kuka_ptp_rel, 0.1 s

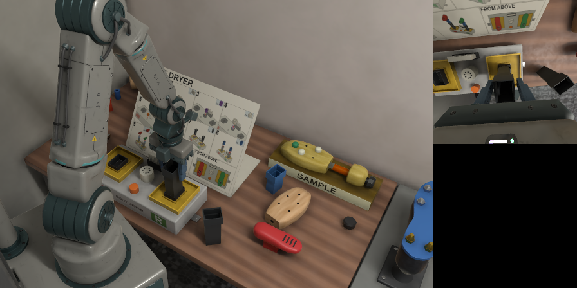R joints -36 21 -14 138 14 21 -8, 365 131 159, 0 0 -100, 31 -95 0, 51. Torso joints 603. Base. Camera -86 -606 1059, 46 57 -68, 78 -63 1

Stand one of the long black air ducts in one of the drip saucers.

PTP_REL {A1 0.02, A2 0.06, A3 0.02, A4 -0.08, A5 0.00, A6 0.05, A7 0.00}
